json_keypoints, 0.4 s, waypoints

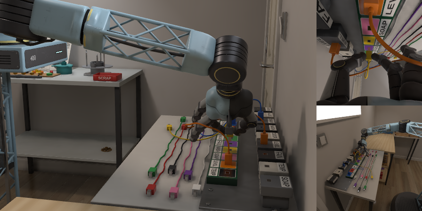R 804 -201 88, 3 67 -74, -100 4 -1, 13, tips 0 -21 176, 30 95 176, 0 16 178, -30 94 176. Base. Camera 799 -1277 394, -17 96 -22, 98 17 0
{"arm": {"points": [800.6, -281.8, 176.8, 820.9, -201.8, 88.2, 788.0, -200.5, 87.9], "thumb": [0.0, -20.5, 175.9], "index": [30.3, 94.5, 176.1], "middle": [0.0, 15.8, 177.9], "ring": [-30.3, 93.9, 176.3]}, "base": [0.0, 0.0, 0.000]}

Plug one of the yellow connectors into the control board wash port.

{"arm": {"points": [800.5, -281.8, 168.5, 814.8, -201.8, 79.6, 794.6, -201.0, 79.4], "thumb": [0.0, -14.0, 173.9], "index": [30.3, 95.0, 175.9], "middle": [0.0, 6.2, 174.2], "ring": [-30.3, 94.9, 176.4]}}
